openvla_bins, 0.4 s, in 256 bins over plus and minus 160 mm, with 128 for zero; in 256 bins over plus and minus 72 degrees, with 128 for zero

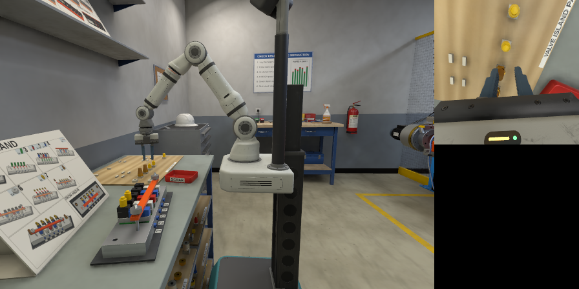R -347 66 1154, 2 98 17, 97 -6 24, 28. Base. Camera 347, -2 -98 -18

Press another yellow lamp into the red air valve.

124 127 152 128 129 129 64 128 128 128
